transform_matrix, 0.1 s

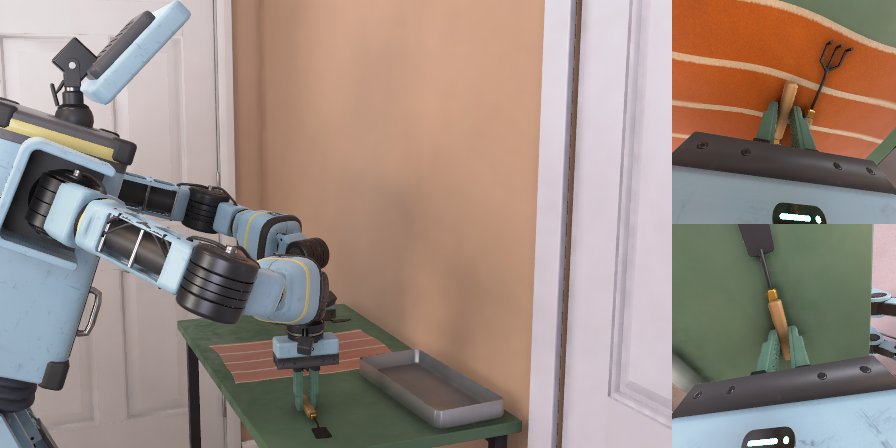R 436 -292 13, 0 0 -100, -100 9 0, 14. L 524 -26 15, -1 -1 -100, -100 0 1, 19. Base. Camera 1 -1653 579, 34 93 -17, 94 -34 0
right matrix: -0.089 -0.996 0.001 0.436 -0.996 0.089 -0.003 -0.292 0.003 -0.002 -1.000 0.013; gripper: 0.014
left matrix: -0.003 -1.000 -0.008 0.524 -1.000 0.003 -0.006 -0.026 0.006 0.008 -1.000 0.015; gripper: 0.019
base: 0.000 0.000 0.000

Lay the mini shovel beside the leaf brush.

right matrix: -0.089 -0.996 0.001 0.436 -0.996 0.089 -0.004 -0.292 0.004 -0.002 -1.000 0.013; gripper: 0.001
left matrix: -0.003 -1.000 -0.008 0.524 -1.000 0.003 -0.006 -0.026 0.006 0.008 -1.000 0.020
